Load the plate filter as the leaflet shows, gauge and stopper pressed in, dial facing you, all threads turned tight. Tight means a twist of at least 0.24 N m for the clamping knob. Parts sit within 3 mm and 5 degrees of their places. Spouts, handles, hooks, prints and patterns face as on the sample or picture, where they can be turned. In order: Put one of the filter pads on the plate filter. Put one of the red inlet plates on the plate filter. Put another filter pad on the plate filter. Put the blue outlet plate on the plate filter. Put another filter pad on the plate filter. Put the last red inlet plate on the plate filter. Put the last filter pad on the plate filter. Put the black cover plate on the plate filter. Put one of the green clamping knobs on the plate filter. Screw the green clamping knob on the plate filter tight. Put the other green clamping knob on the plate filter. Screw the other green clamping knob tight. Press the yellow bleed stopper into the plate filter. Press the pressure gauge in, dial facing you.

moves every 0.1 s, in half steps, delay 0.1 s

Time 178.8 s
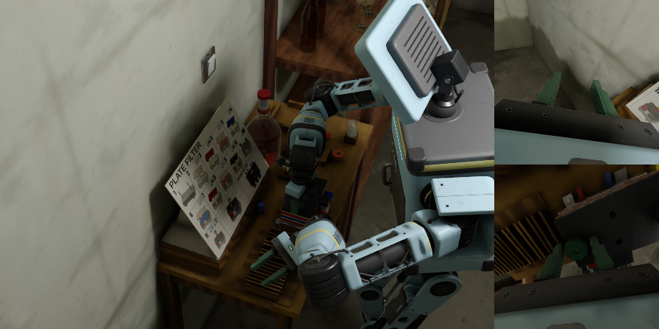C545 R537856560500600501544500590045e559809633 L503838481418537457453500588050e539780438

R500500500498394499500
R500500500500394500500
R500500500500392500500
R500500500500392500500
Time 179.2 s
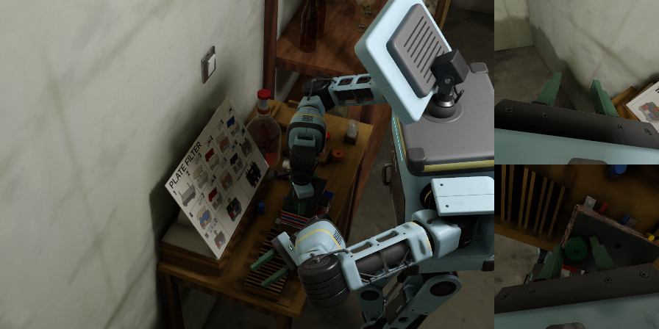C545 R537856559500600500466500594045e556803634 L503838481418537457453500588050e539780438

R500500500500392500500
R500500500500394500500
R500500500499394497500
R500500500501394498500
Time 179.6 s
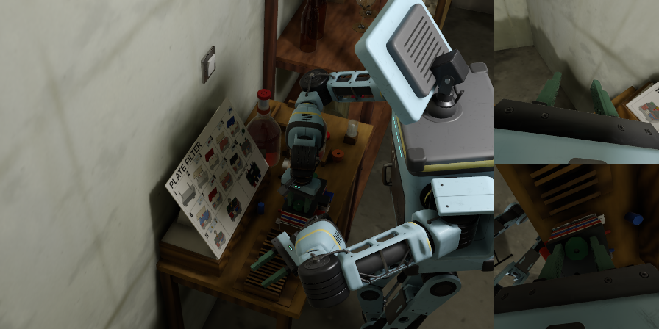C545 R537857559500600500409500541045e554798634 L503838481418537457453500588050e539780438

R500498500500392500500
R500498500498392499500
R499500502498394499500e488472501
R499500502500394500500
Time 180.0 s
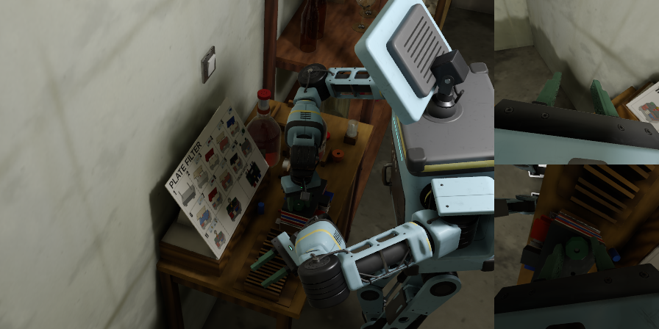C545 R537856559500600500408500462045e552793634 L503838481418537457453500588050e539780438

R500500500500392500500
R500498500500392500500
R500500500501394498500
R500500500501394498500
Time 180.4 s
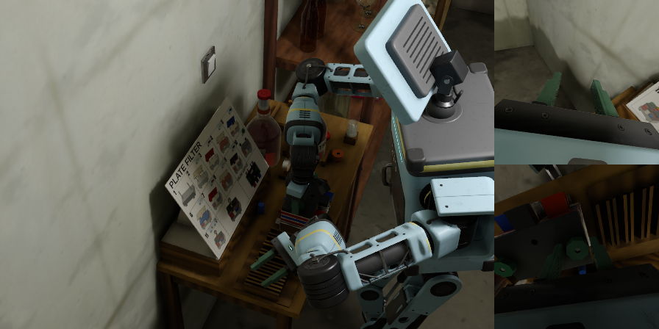C545 R537856560500600500464500407045e550788634 L503838481418537457453500588050e539780438

R498500499500394500500
R500500500498392499500
R500500500500394500500
R499500502500400500500
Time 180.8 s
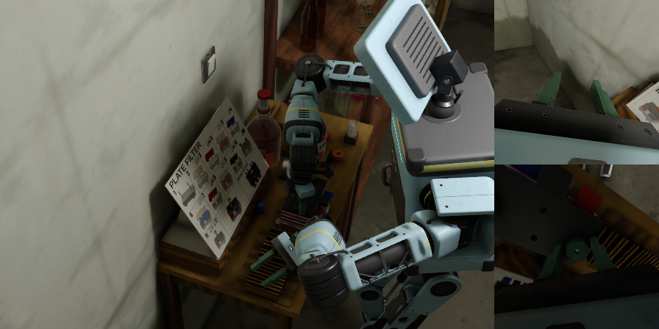C545 R537856559500600500543500410045e548783633 L503838481418537457453500588050e539780438

R500500500500432500500
R500500500500472500484
R500500500500518500500
R500500500500556500500e503504499
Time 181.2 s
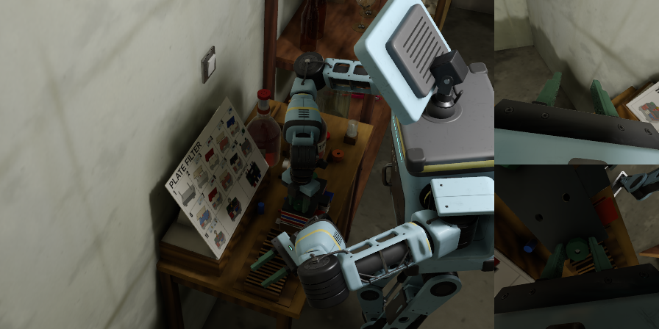C545 R537856559500600500574500433034e547781633 L503838481418537457453500588050e539780438

R499500502500584500500
R499500502500600500500
R499500502502606501495
R498500504502608501500
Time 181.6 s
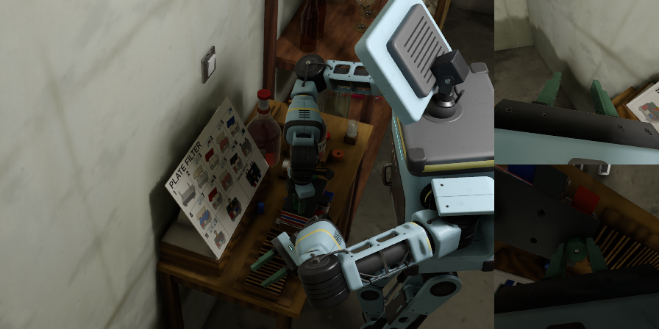C545 R537856559500600500519500402033e548783633 L503838481418537457453500588050e539780438

R498500504500608500500
R498500504500608500500
R498500504502608501500e506516501
R498500504502606501500
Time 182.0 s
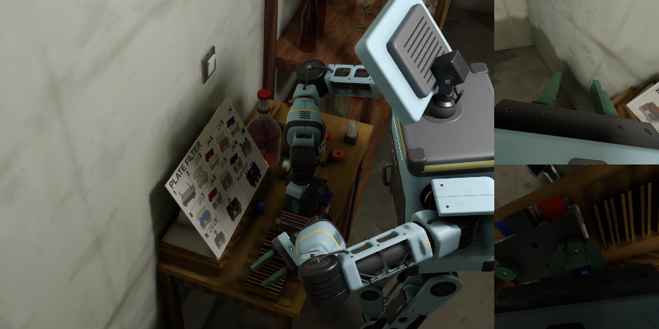C545 R537856559500600500442500419033e550789634 L503838481418537457453500588050e539780438

R498500504502608501500
R498500504502608501500
R500500504500608500500
R500500504500608500500
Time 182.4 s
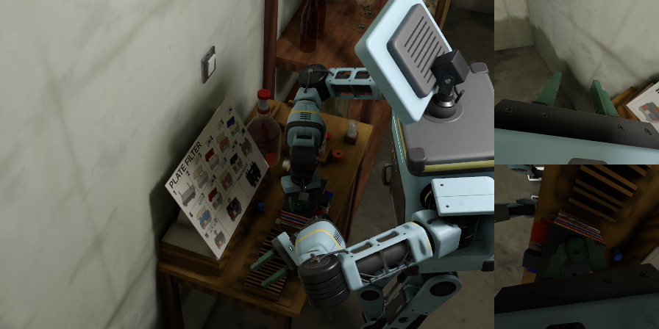C545 R537857559500600500401500485033e552793634 L503838481418537457453500588050e539780438

R500500504502608501500e506518501
R500500504503606499500
R501500503501608498500
R503500504502608501500
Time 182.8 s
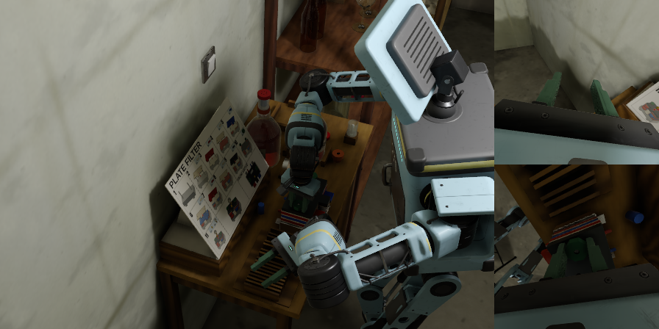C545 R537857559500600500421500561033e554798634 L503838481418537457453500588050e539780438

R503500504502608501500
R503500504500608500500
R504500502500606500500
R504500502500606500500
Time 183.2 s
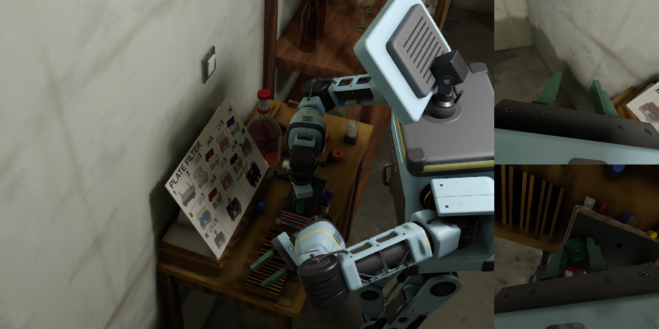C545 R536857559500600500490500600033e557804634 L503838481418537457453500588050e539780438

R502500501500608500500e512522495
R503500499500606500500
R503500499500606500500
R503500499500606500500
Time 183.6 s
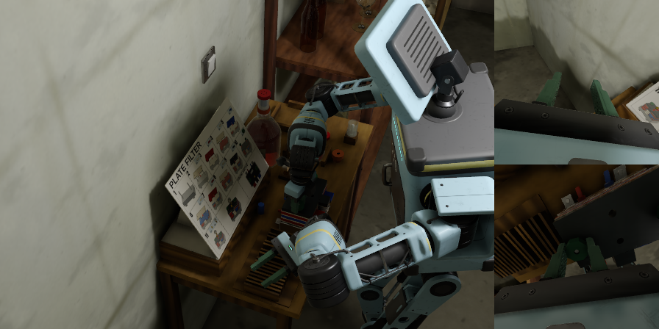C545 R537857560500600500565500576033e560809633 L503838481418537457453500588050e539780438

R503500499500592500500
R503500499500572500500
R501500498500540500500
hold
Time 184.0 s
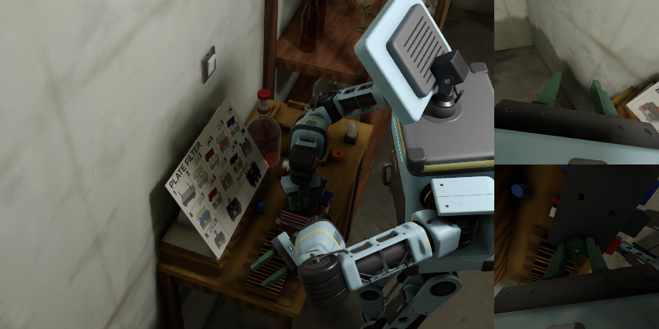C545 R537857560500600500597500524033e563815631 L503838481418537457453500588050e539780438

hold
R501500498500494500512
R501500498500480500500
R501500498500444500500
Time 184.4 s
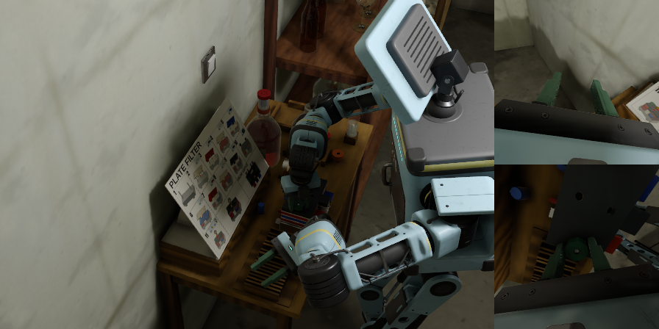C545 R537857559500600500597500525044e563816631 L503838481418537457453500588050e539780438

R500500500500410500500
R499500502500394500500
R499500502500390500500
R500500500500390500500
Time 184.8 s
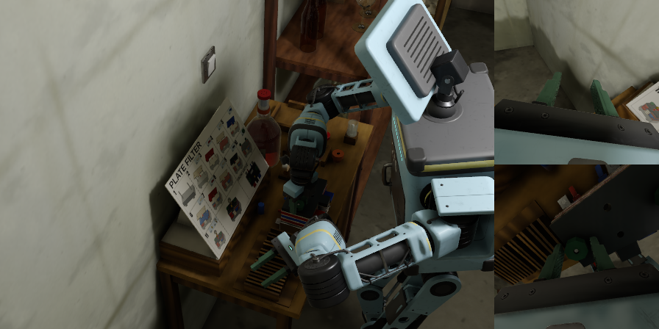C545 R537857559500600500561500580045e560811632 L503838481418537457453500588050e539780438

R500500500500390500500
R500500500500390500500
R500498500501390498500
R499498502501390498500
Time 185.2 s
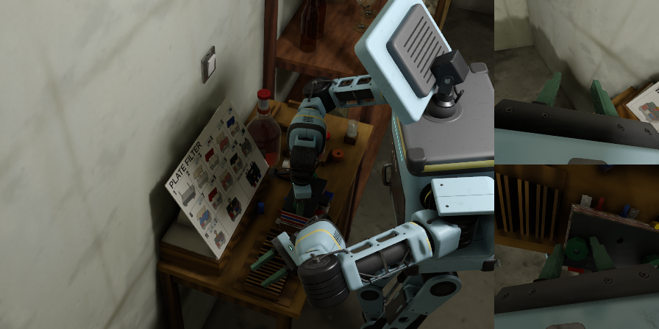C545 R537857559500600500482500598045e557805634 L503838481418537457453500588050e539780438

R500500500498390499500e486468506
R500500500498390499500
R500500500500390500500
R500500500500390500500
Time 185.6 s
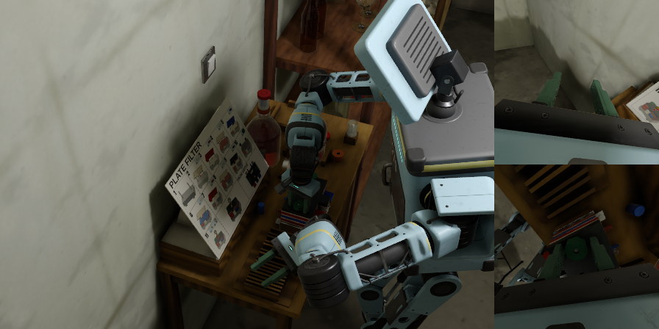C545 R537857559500600500415500553045e554798634 L503838481418537457453500588050e539780438

R500500500498390499500
R500500500500392500500
R499500502500390500500
R500498500501390498500
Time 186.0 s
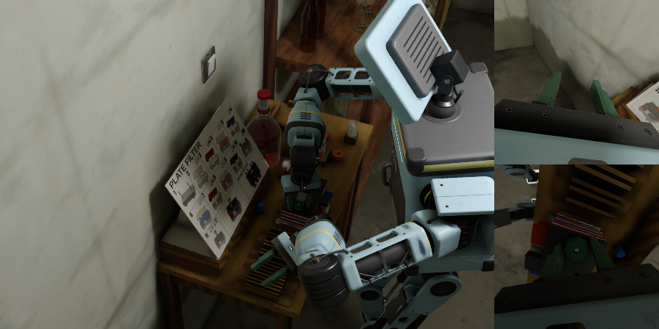C545 R537857559499600500404499473045e552793635 L503838481418537457453500588050e539780438

R500500500501392498500
R500500500500392500500
R499500502500390500500
R500500500499390497500
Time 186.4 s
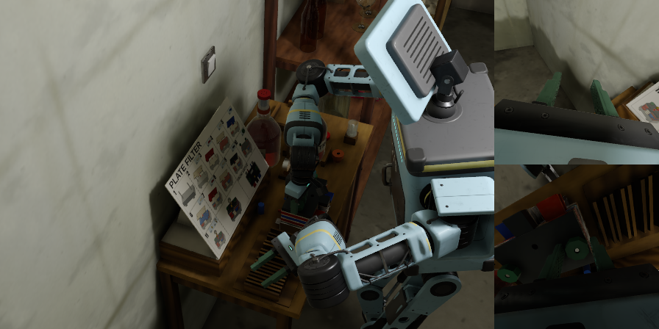C545 R537857559499600500455500411045e550789634 L503838481418537457453500588050e539780438

R500500500499390497500e491472495
R500500500500390500500
R500498500500390500500
R500500500500392500500
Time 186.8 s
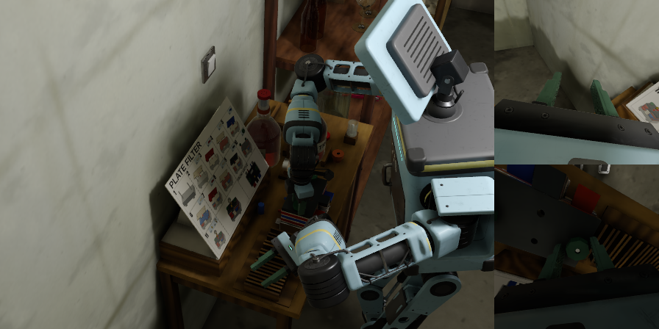C545 R537857559500600500535500407045e548783633 L503838481418537457453500588050e539780438

R500500500500396500500
R500500500500430500500
R500500500500472500482
R500500500500518500500
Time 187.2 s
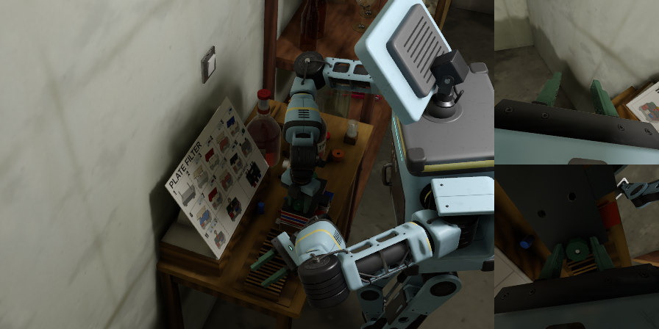C545 R537857559500600500583500444045e547780632 L503838481418537457453500588050e539780438

R500500500500554500500
R499500502500582500500
R499500502500598500500
R497500501500606500500e505514503
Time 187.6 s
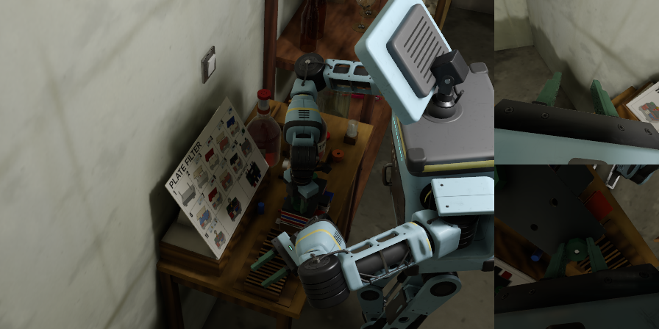C545 R537857559500600500551500414033e548782633 L503838481418537457453500588050e539780438

R497500501502608501490
R496500503502608501500
R498500504500606500500
R498500504502606501500
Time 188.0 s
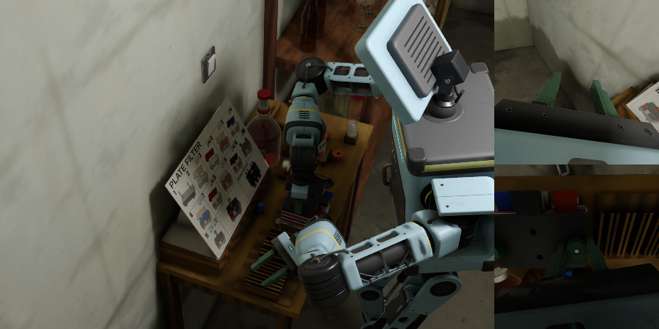C545 R537857559500600500473500404033e549786633 L503838481418537457453500588050e539780438

R498500504502608501500
R498500504502606501500
R498500504502606501500
R498500504502606501500e506516501
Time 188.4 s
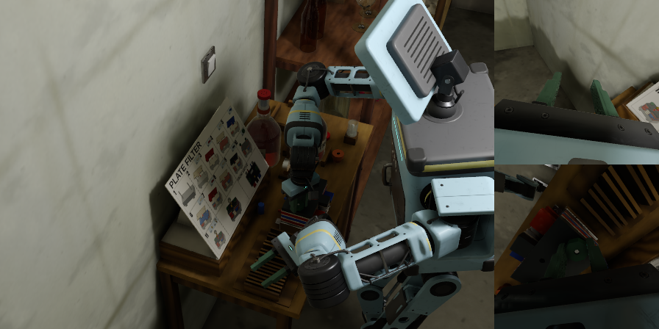C545 R537857559500600499412500452033e551791634 L503838481418537457453500588050e539780438

R500500504502608501500
R500500504502606501500
R500500504502606501500
R500500504502606501500
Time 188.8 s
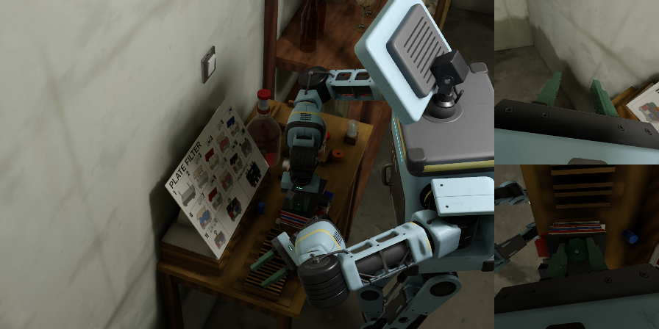C545 R537857559500600499405500530033e553796635 L503838481418537457453500588050e539780438

R501500503503606499500
R503500504503606499500
R503500504503606499500
R503500504503606499500e509520496
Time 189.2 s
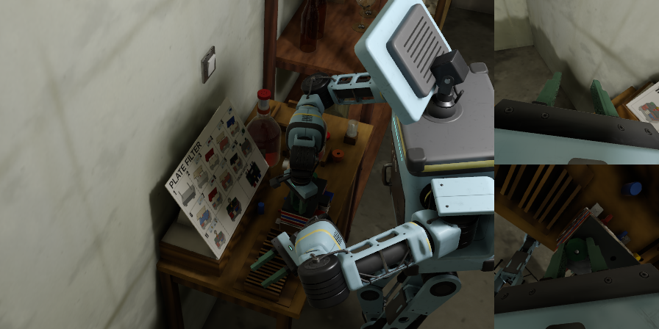C545 R536857559500600499455501589033e556801634 L503838481418537457453500588050e539780438

R504500502503606499500
R504500502503606499500
R504500502501604498500
R504500500501590498500
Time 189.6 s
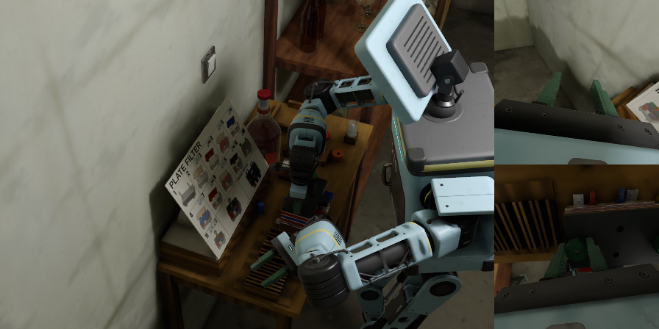C545 R536857559499600499533501594033e558807634 L503838481418537457453500588050e539780438

R503500499501574498500
R503500499501564498500
R503500499501558498500
R503500499501554498500
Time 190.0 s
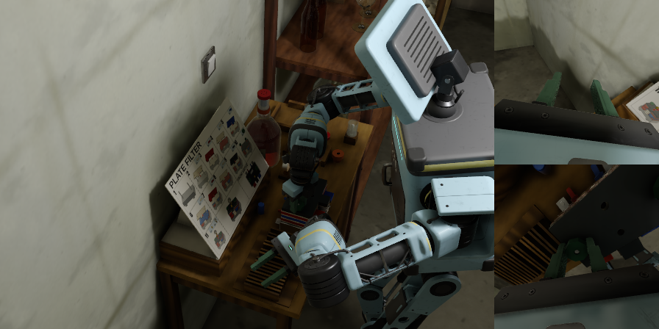C545 R537857560499600500578501563033e561812632 L503838481418537457453500588050e539780438

R503500499501550498500e503510495
R503500499501532498500
R503500499501512498500
hold
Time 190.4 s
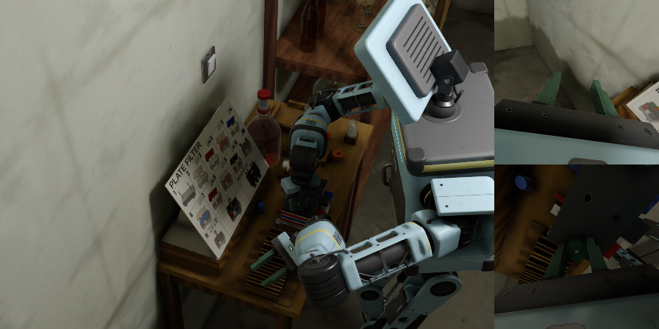C545 R537857560499600500592501538033e562814632 L503838481418537457453500588050e539780438

hold
R501500498501494498512
R501500498501482498500
R501500498501450498500
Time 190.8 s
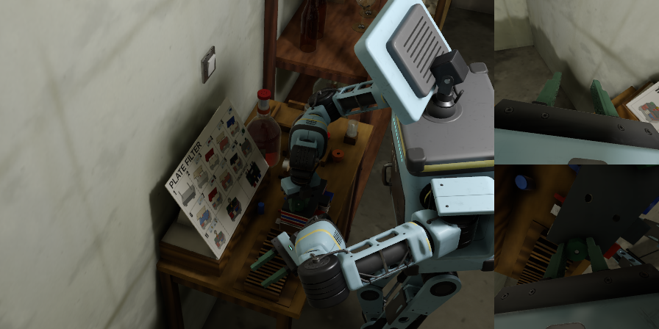C545 R537857560499600500591500541041e562814632 L503838481418537457453500588050e539780438

R500500500501418498500
R499498502500402500500
R500500500498400499500
R502500501500400500500
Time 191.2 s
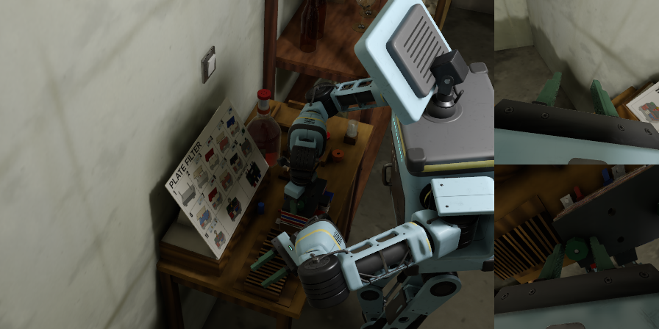C545 R537857559500600500552500586045e559810633 L503838481418537457453500588050e539780438

R499500502500400500500
R500500500500400500500
R499500502500400500500
R500500500501400498500
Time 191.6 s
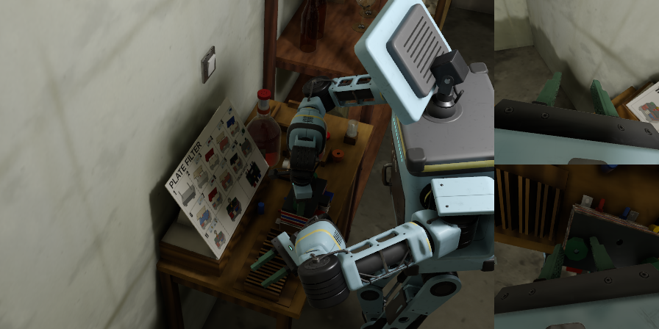C545 R537857559499600500479500598045e557804634 L503838481418537457453500588050e539780438

R500498500501400498500
R500500500498400499500
R500500500498406499500
R500500500500436500500
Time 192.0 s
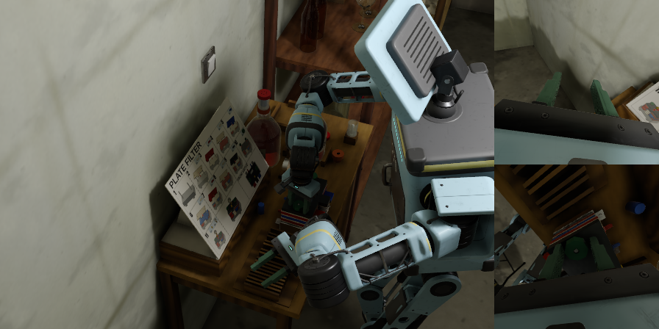C545 R537857560500600500418500557045e554799634 L503838481418537457453500588050e539780438

R500500500500474500482
R500500500500514500500e500496500
R500500500500544500500
R500500500500558500500
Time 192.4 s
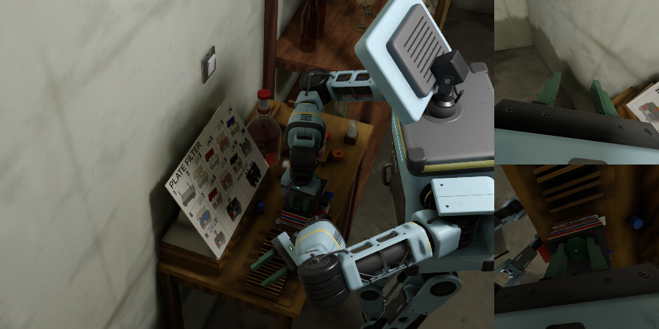C545 R537857559500600500412500548033e554797634 L503838481418537457453500588050e539780438

R500500500500562500500
R500500500500560500500
R500500500500558500490
R500500500500558500500
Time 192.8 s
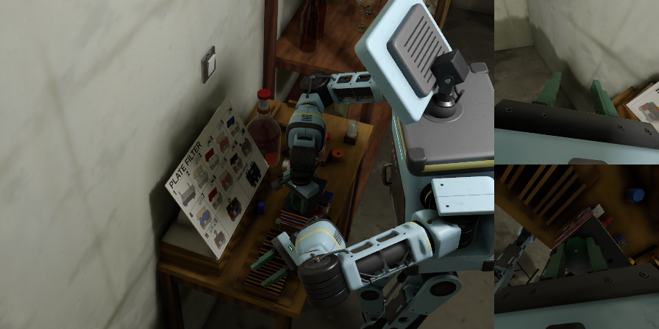C545 R537857559500600500441500581033e555800634 L503838481418537457453500588050e539780438

R500500500500554500500
R500500500500536500500
hold
hold
